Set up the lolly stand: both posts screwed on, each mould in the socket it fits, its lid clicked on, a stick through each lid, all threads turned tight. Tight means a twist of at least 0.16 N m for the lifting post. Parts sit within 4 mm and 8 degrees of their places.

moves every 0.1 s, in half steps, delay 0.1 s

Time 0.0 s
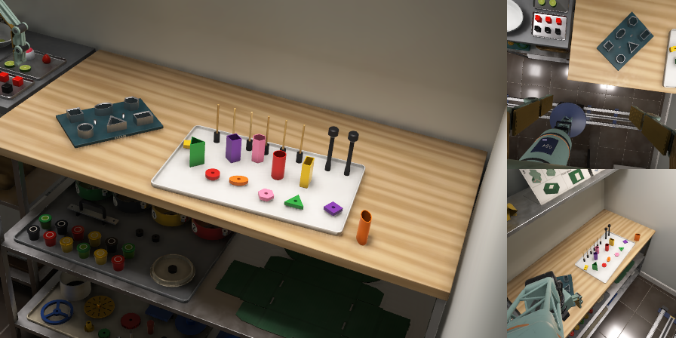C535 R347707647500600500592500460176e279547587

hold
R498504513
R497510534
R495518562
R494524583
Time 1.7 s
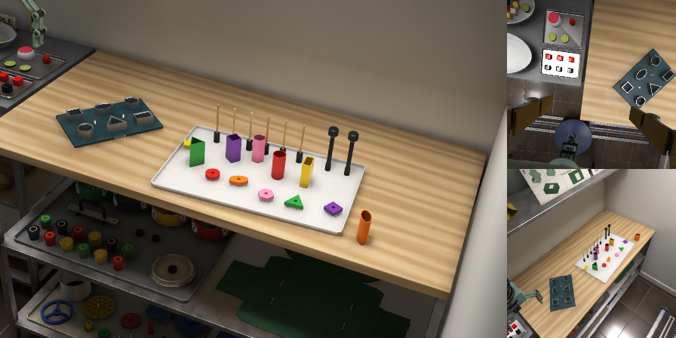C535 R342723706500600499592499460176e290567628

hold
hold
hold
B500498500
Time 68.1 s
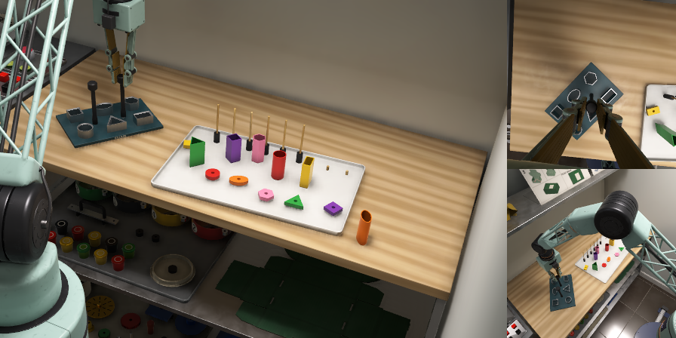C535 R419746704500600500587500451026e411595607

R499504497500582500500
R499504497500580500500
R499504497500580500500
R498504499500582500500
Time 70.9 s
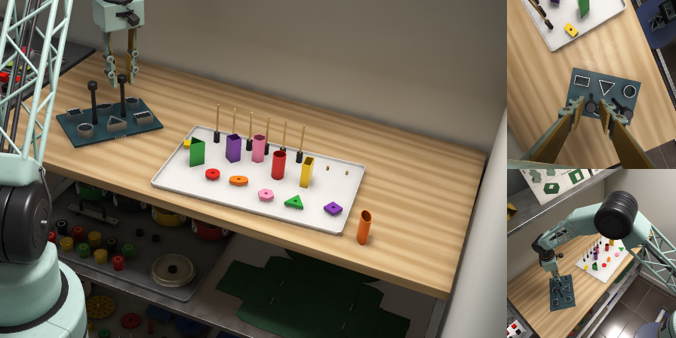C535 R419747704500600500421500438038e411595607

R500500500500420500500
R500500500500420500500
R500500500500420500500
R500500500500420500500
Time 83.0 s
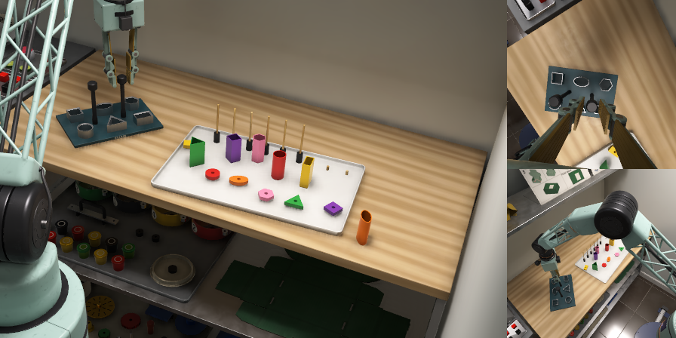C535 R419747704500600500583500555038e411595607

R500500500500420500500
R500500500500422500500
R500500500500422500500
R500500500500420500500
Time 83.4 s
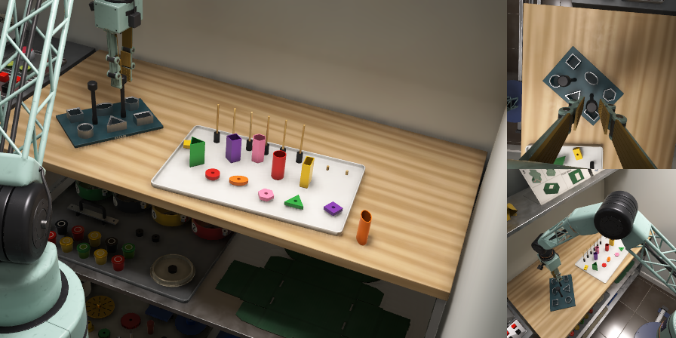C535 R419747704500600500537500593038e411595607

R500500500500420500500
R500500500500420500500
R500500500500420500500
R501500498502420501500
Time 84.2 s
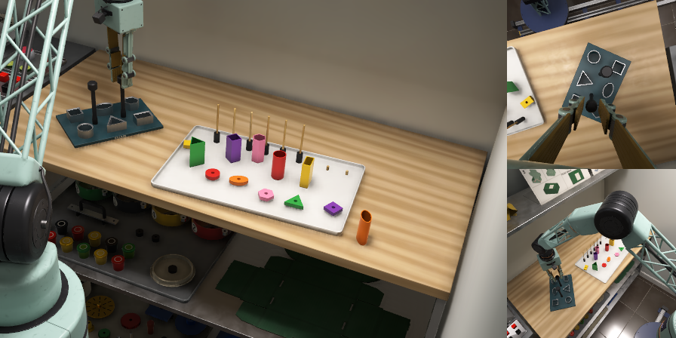C535 R419747704500600500425500566038e411595607

R500498500500434500500
R500500500500464500500
hold
R500500500
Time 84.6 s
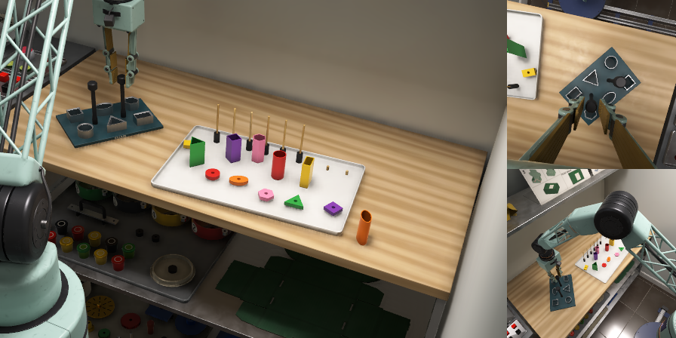C535 R419747704500600500405500532038e411595607

R500500500500500500462
R500500500
hold
hold
hold
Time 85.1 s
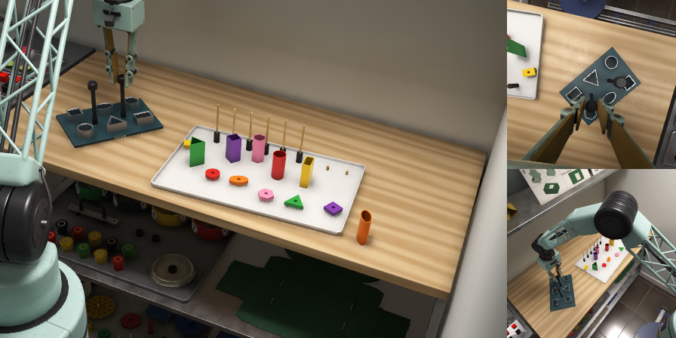C535 R419747704500600500405500532027e411595607

hold
R500500500500514500500
R500500500500544500500
R500500500500570500500
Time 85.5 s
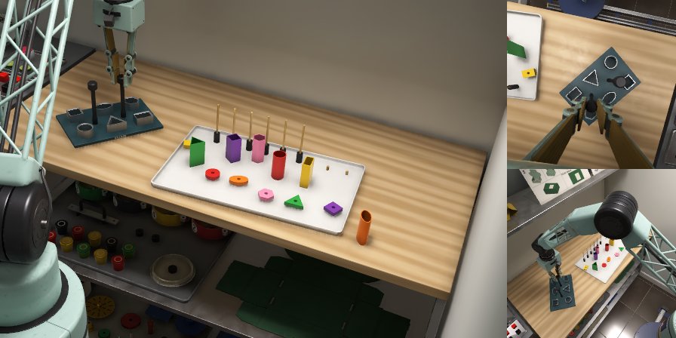C535 R419747704500600500407500536026e411595607

R500500500500580500500
R500500500500580500500
R500500500500580500500
R500500500500580500500
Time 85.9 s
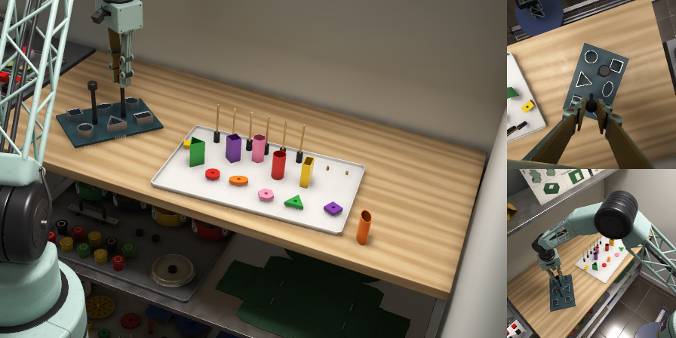C535 R419747704500600500441500581026e411595607

R500500500500580500500
R500498500500580500500
R500498500500580500500
R500498500500580500500
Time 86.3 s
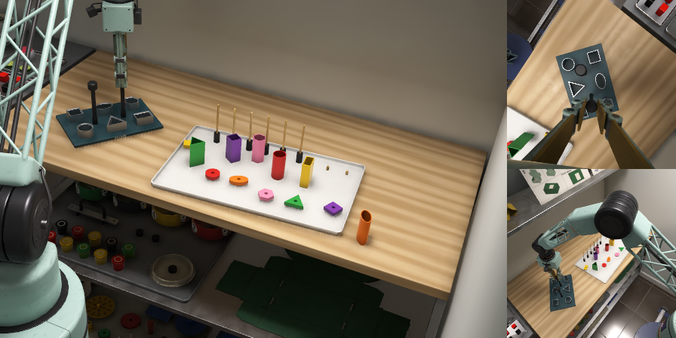C535 R419747704500600500498500600026e411595607

R500498500500580500500
R500498500500580500500
R500498500500580500500
R501498498500580500500
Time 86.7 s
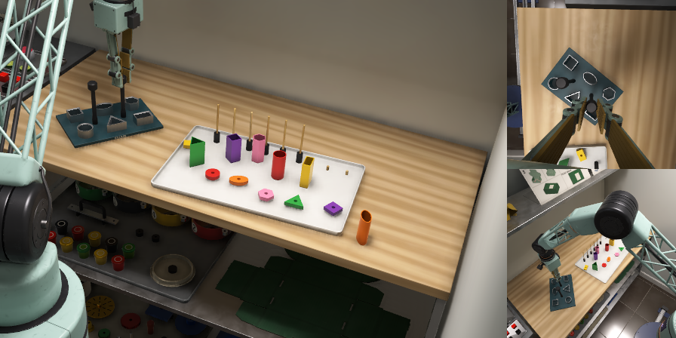C535 R419747704500600500556500583026e411595607

R501498498500580500500
R501498498500580500500
R499498497500580500500
R499498497499580502500
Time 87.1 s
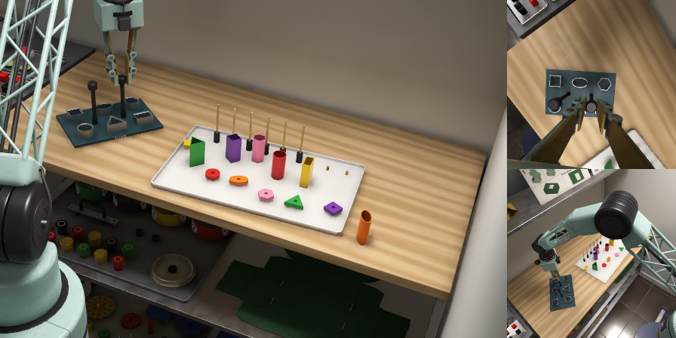C535 R419747704500600500594500535026e411595607

R499498497499580502500
R499498497499580502500
R499498497499580502500
R499498497499580502500
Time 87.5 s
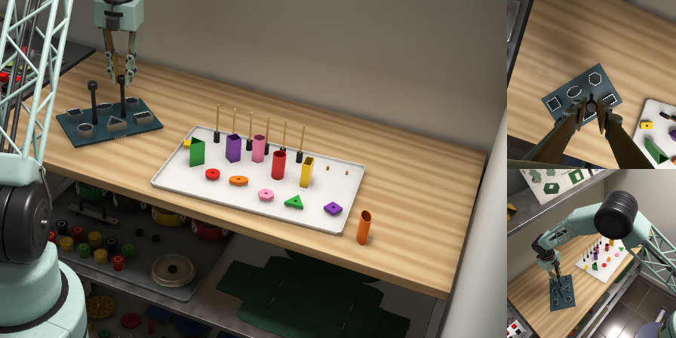C535 R419747704500600500597500475026e411595607

R498498499499580502500
R498498499499580502500
R498498499499578502500
R498498499500578500500
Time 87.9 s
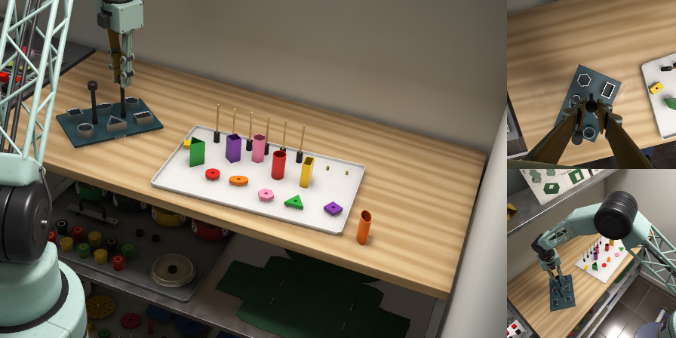C535 R419747704500600500564500424026e411595607

R498498499500580500500
R498498499501580503500
R498498499502580501500
R498498499500580500500
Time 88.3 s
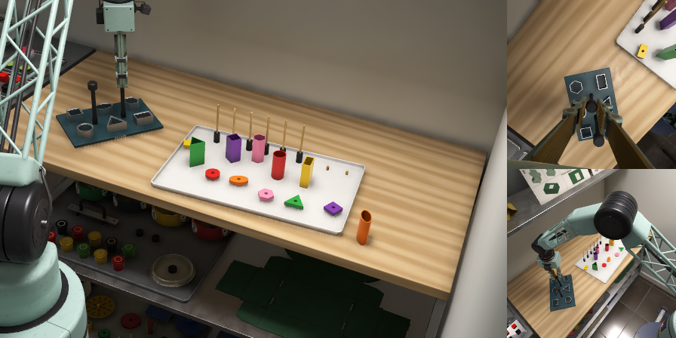C535 R419747704500600500509500400026e411595607

R498498499500580500500
R498498499502580501500
R498498499502580501500
R497498501500580500500
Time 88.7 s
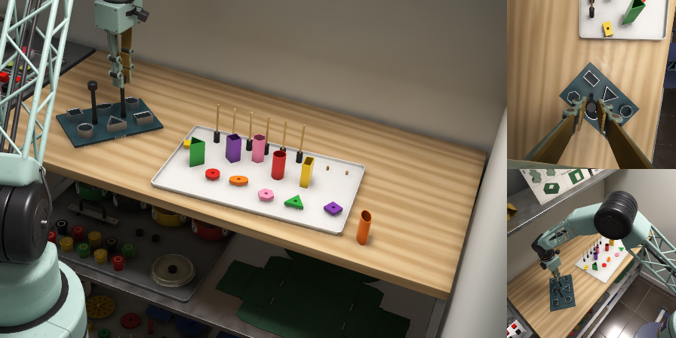C535 R419747704500600500450500413026e411595607

R497498501500580500500
R498498499502580501500
R498498499502580501500
R499498502500562500500
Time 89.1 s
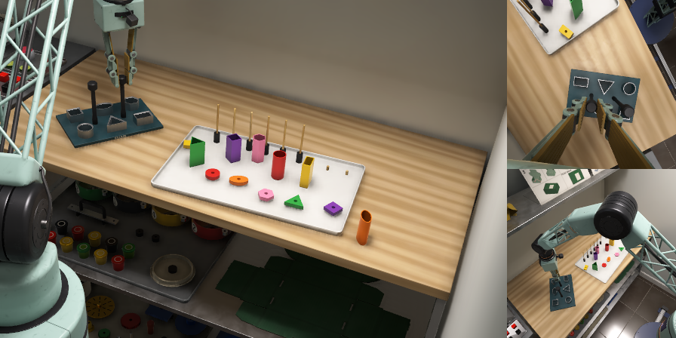C535 R419747704500600500406500465026e411595607

R499498502500530500500
hold
hold
R500498500502500501512
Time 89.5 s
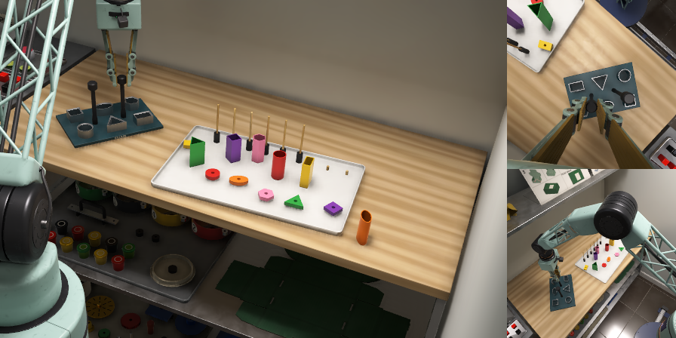C535 R419747704500600499401500485026e411595607

hold
hold
R497498501500498500500
hold
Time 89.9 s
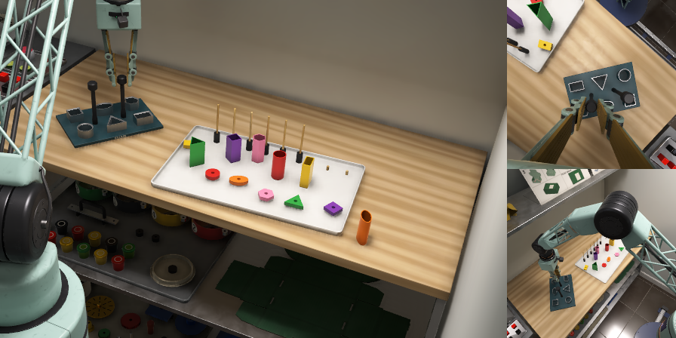C535 R419747704500600500401500485038e411595607

R500500500
R501500498500494500500
R500500500500466500500
R500500500500436500500
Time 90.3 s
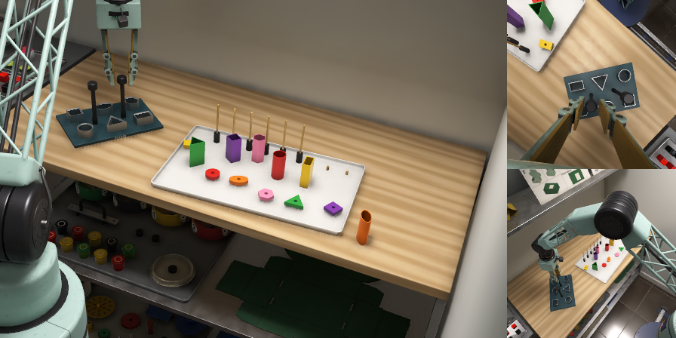C535 R419747704500600500401500483038e411595607

R500500500500422500500
R500500500500420500500
R500500500500420500500
R500500500500420500500
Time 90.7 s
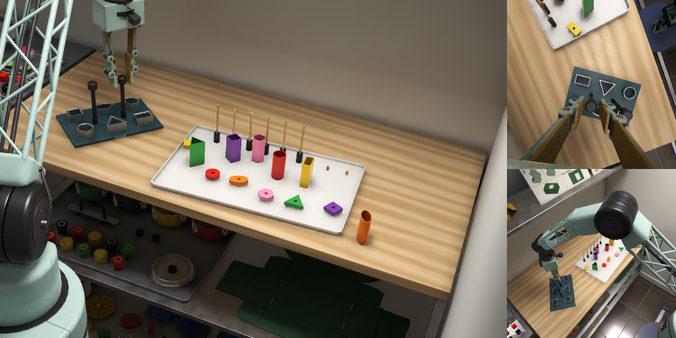C535 R419747704500600500424500435038e411595607

R500500500500420500500
R500500500500420500500
R500500500500420500500
R500500500500420500500
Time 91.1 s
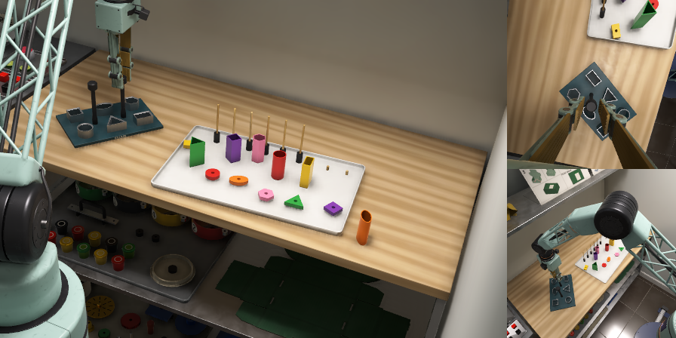C535 R419747704500600500476500403038e411595607

R500500500500420500500
R500500500500420500500
R500498500500420500500
R502500501500422500500
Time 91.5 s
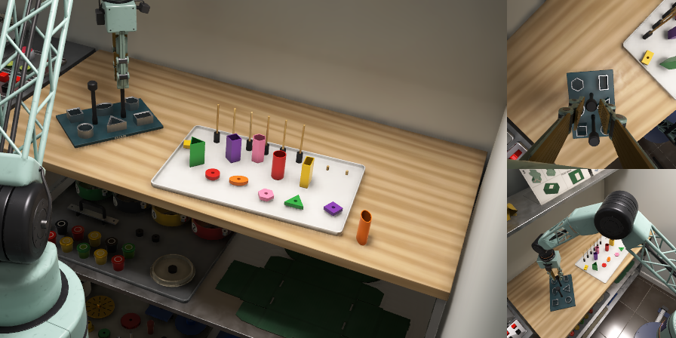C535 R419747704500600500537500407038e411595607

R500500500500422500500
R500500500500420500500
R500500500500420500500
R500500500500420500500
